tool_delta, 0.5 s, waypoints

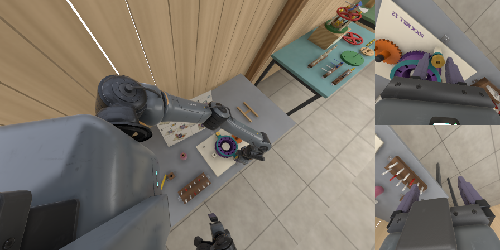R 126 734 -234, 0 100 0, 17 0 -98, 94. L 344 866 112, 0 100 0, -45 0 -89, 40. Base. Head 80 68. Camera 954, 0 93 37, 100 0 0

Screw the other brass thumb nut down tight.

R500500500 L500500500500501365500 B500500500 E500500
